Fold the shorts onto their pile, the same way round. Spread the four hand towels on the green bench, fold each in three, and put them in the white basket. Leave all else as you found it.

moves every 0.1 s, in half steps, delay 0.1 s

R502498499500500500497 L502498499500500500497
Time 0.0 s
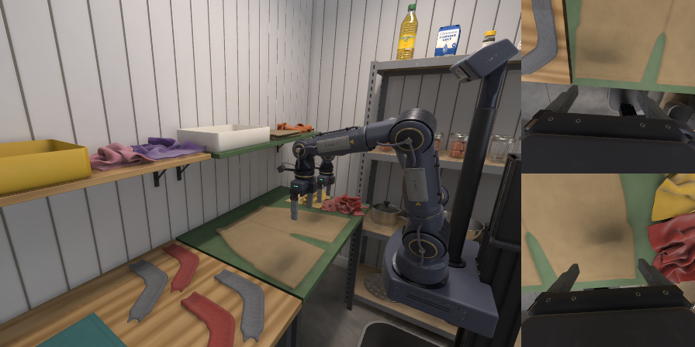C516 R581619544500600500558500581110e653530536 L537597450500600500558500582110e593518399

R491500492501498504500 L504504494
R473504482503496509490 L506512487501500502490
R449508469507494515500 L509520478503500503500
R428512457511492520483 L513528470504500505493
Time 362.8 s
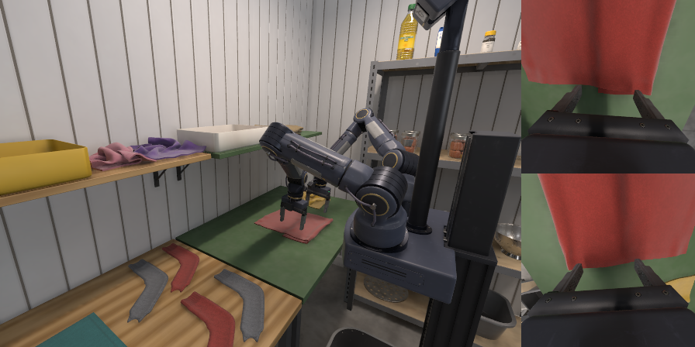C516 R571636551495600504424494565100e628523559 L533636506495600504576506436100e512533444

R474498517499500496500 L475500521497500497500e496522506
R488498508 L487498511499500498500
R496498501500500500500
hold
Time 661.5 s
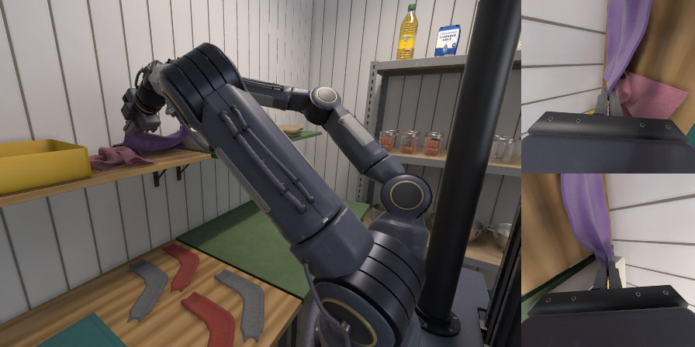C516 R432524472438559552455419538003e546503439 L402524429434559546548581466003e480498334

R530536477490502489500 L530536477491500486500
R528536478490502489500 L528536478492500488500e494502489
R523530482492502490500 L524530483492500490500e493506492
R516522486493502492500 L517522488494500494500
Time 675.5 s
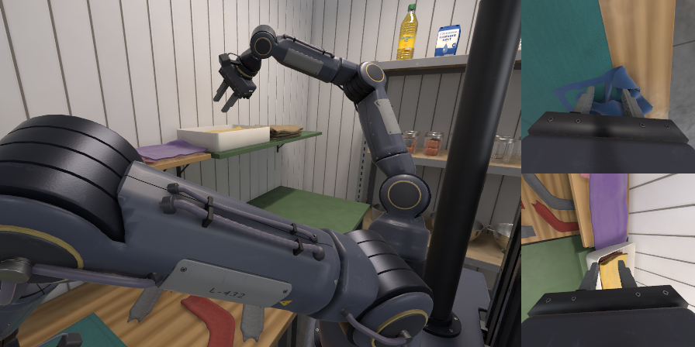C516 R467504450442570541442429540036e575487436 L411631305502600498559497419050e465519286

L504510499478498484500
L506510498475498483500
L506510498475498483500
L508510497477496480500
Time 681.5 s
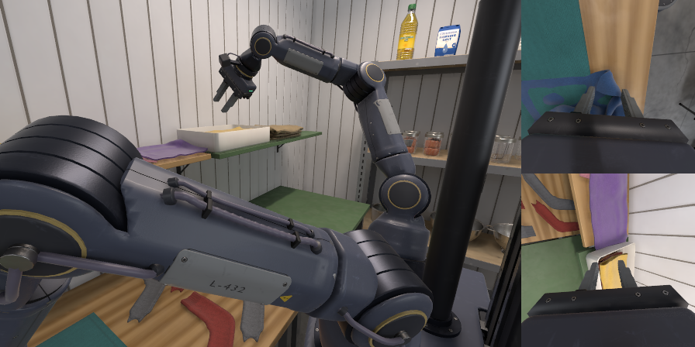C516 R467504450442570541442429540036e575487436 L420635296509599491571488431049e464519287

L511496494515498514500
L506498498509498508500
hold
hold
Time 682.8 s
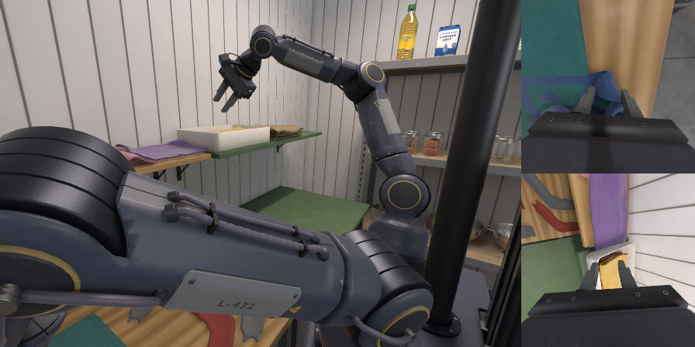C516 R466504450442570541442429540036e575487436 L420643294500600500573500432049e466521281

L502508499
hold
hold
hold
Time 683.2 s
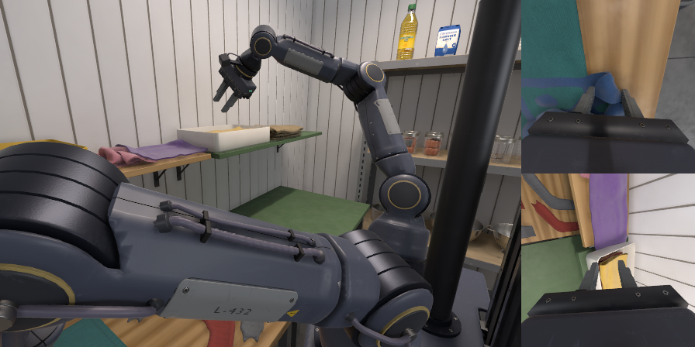C516 R467504450442570541442429540036e575487436 L420645294500600500573500432049e465523281

L503498501500500500490
hold
hold
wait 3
L502496499500500500490
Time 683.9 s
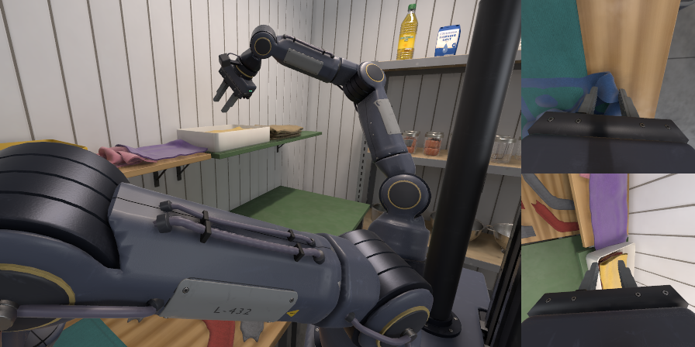C516 R466504450442570541442429540036e575487436 L420645294500600500573500432039e464523281

L504496499
hold
hold
L503498501500500500490
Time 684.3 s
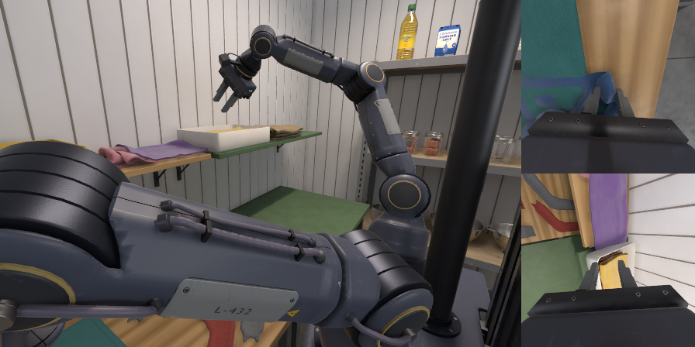C516 R467504450442570541442429540036e575487436 L421645294500600500573500432029e465523281

hold
hold
L502498499
L502498499500500500491
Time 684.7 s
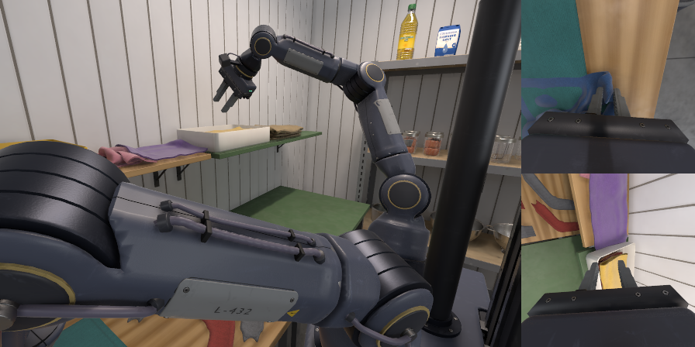C516 R466504450442570541442429540036e575487436 L421645294500600500573500432019e465523281

hold
hold
hold
L504498501500500500495
L504498501500500500495
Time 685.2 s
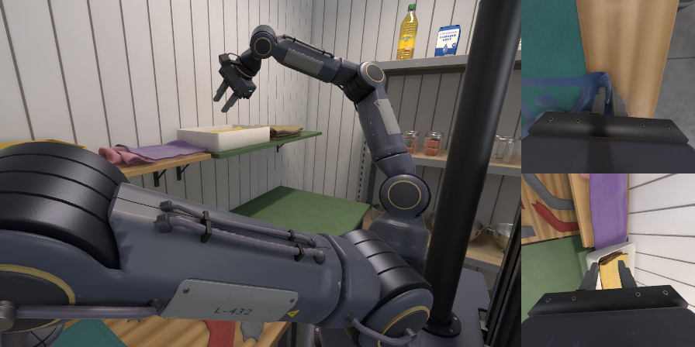C516 R466504450442570541442429540036e575487436 L421645294500600500573500432007e465523281

hold
hold
hold
L502498499
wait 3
L502484499
L500468500
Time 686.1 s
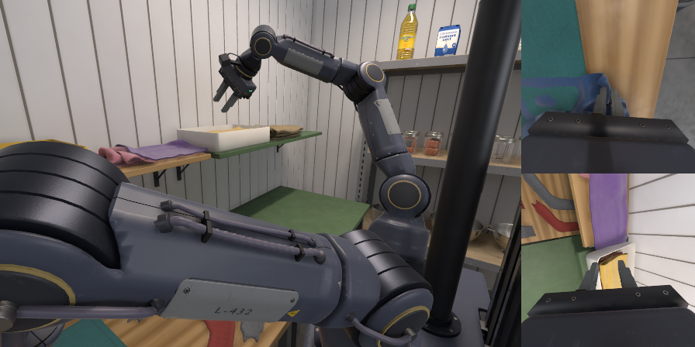C516 R466504450442570541442429540036e575487436 L421645294500600500573500432006e465523281

L499448503501502502500
L497436503
L494426502
L492428503
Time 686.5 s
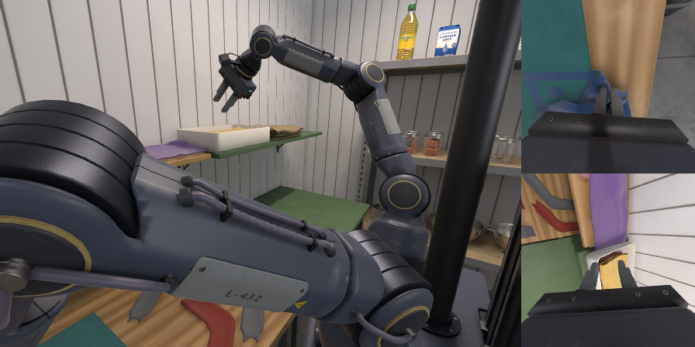C516 R467504450442570541442429540036e575487436 L420634294499600500572500431006e469516280

L486428503503500501500
L484430501
L482430502501500504500
L482430502
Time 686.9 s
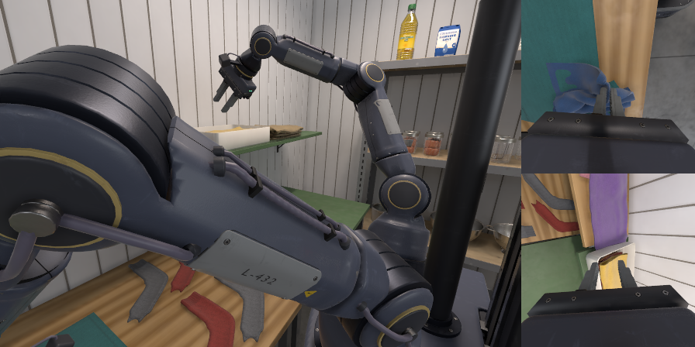C516 R466504450442570541442429540036e575487436 L417620294499600501572502431006e474509280

L482430502503500501500
L482432502
L485446501
L490458501501500502500
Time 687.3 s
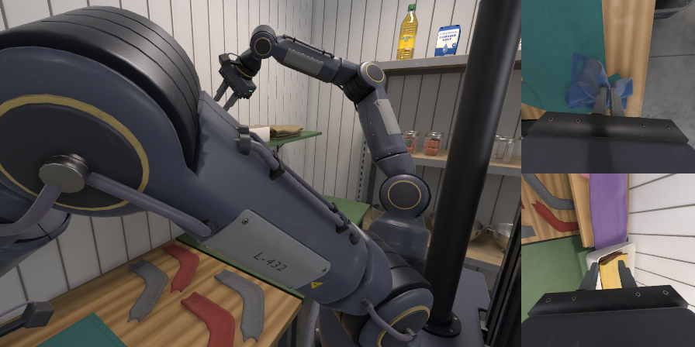C516 R466504450442570541442429540036e575487436 L412606294498600502573503431006e478504281

L496478501
L500490500
hold
hold
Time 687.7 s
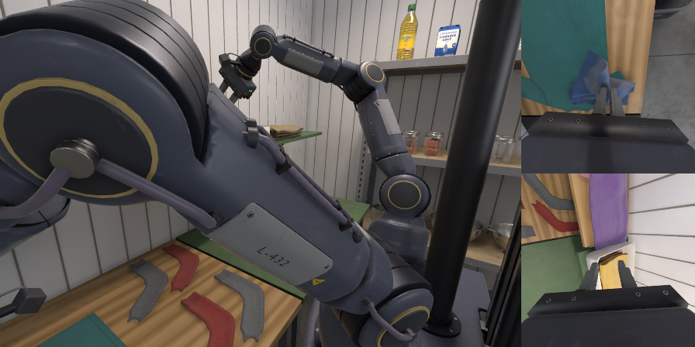C516 R466504450442570541442429540036e575487436 L411602295497600502572504431006e479503281

hold
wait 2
R506500500497500499500 L497480497501498502500
R509500497 L490456495501496504500
R515502495495500497500 L483430493504494505500
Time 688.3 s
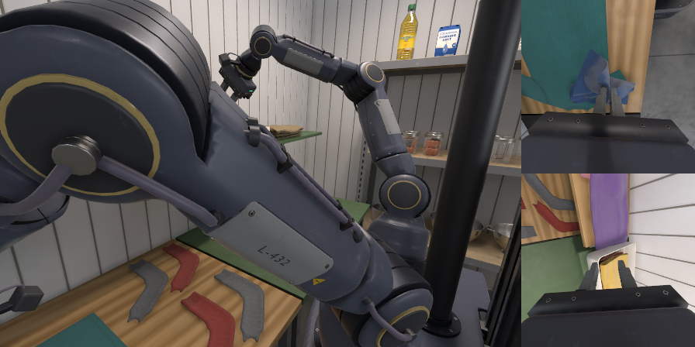C516 R467505450442571540442430541036e575488436 L410600294496600503573504432006e480502281

R518506492492500496503 L480412492506492504500
R520510491492500496500 L480402492506492504500
R521514489492500496500 L480400496504492507500
R525516487492500494500 L482398498504490507500
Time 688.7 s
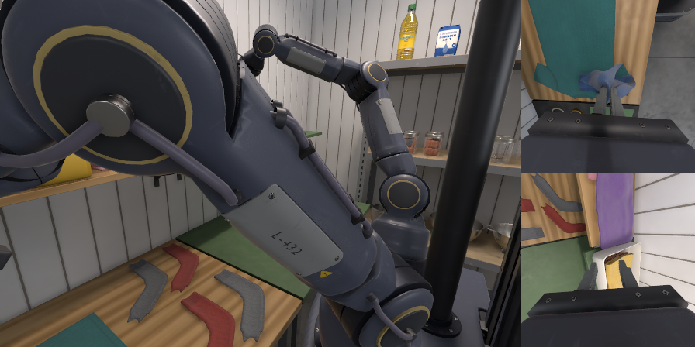C516 R470507448444575537440433544039e577487436 L405579292492600506577510437006e485497282

R527518487492500494500 L487400498504490507500
R527520485490500495500 L490400501506490506500
R527522480486500496500 L492398503507490508500
R528524478482498496503 L496398506508490510500
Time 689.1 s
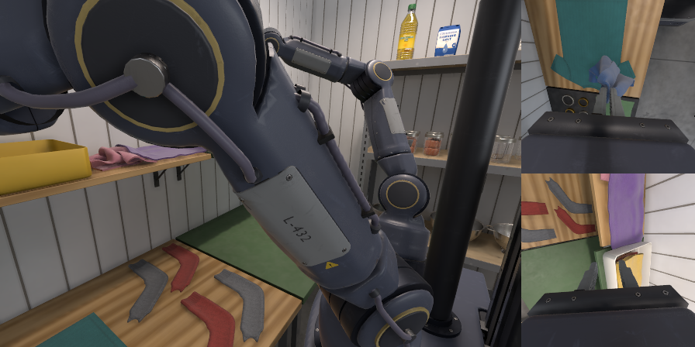C516 R475511445447579531438439549039e581486436 L402559292487599509581516443006e489494284

R532528476478496497500 L499400509506492513500
R533534474473496496500 L499398511506492513500
R537540471473496496504 L502398512508490512500
R538546468473496496500 L505400515508490512490
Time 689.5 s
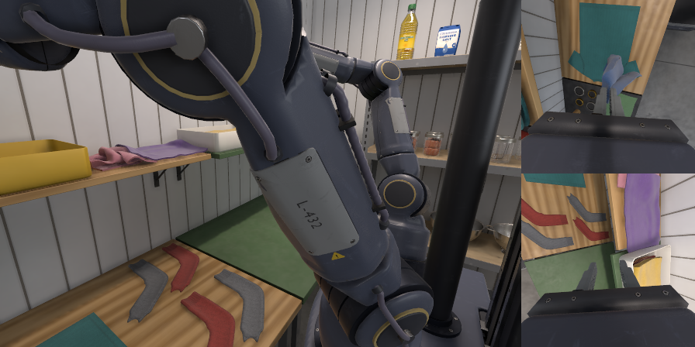C516 R480517440448584517435449556043e586486436 L402541294479597513582525448006e492491285

R541552465472496497500 L508400516509490514500
R541554465469496496500 L511410521509492514500
R539558466465494497500 L518422528506494511500
R535562465464490500500e532506506 L529432541
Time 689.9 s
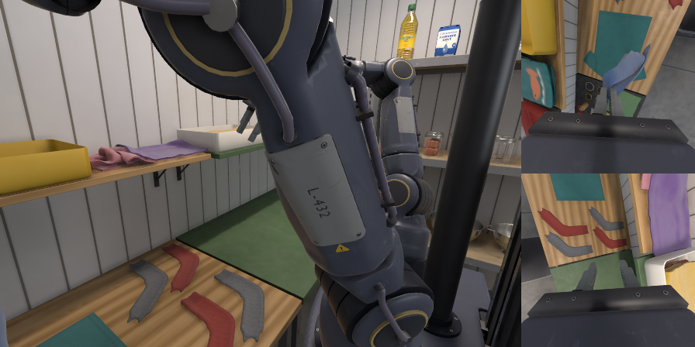C516 R488528433450587498432463563043e594485435 L403521298469594517582535456005e496488286

R532562468466490501500 L544446555
R528558470469490502500 L554456566500502500500
R524554471469490502500 L562462570499502498500
R521550474471490501500 L562470572499502498500
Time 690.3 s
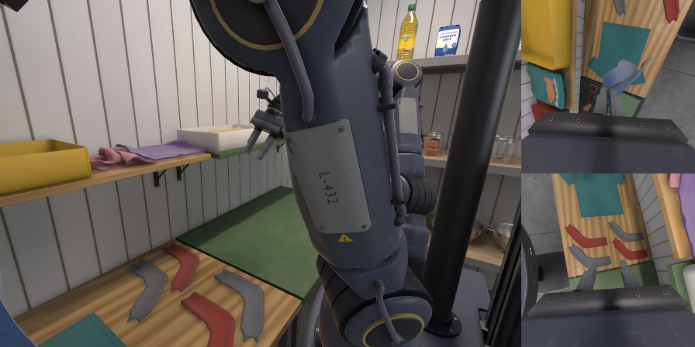C516 R494541426451583474428478566043e600486436 L412511310468593517582536456005e502485289

R517546475473490501500 L563478574499502498500
R516540478475492502500 L564484576501502497500
R514534478475492502500 L565488575501504497500
R513532481480492503500 L567494574499504496500
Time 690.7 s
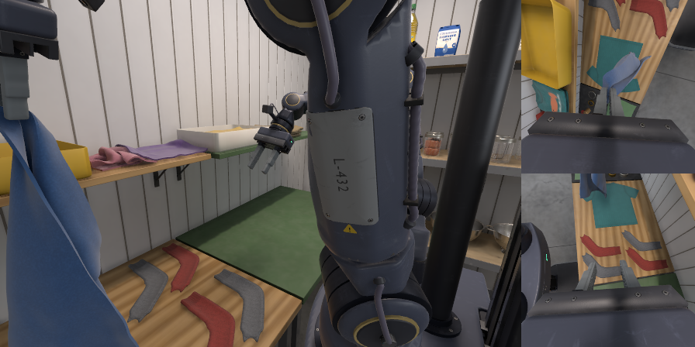C516 R497550421452576456424490564043e602490442 L425507325470594517582535455005e510482290

R509528484484494503500 L569498574496506495500
R508526487487496504500 L569500574496506495500
R508524487489496504500 L569500572498506494500
R507522489489496504500 L570500571498506494500
